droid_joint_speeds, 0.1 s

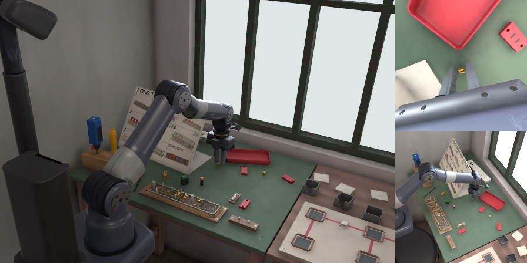R joints 9 59 53 0 68 2, 650 -89 24, 0 0 -100, -17 -98 0, 21. Torso joints 484. Base. Camera -666 -685 882, 79 42 -45, 48 -87 3

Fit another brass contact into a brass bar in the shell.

[0.01, 0.02, -0.01, 0.00, -0.01, -0.01, 0.80, 0.000, 0.000, 0.000, 0.00]
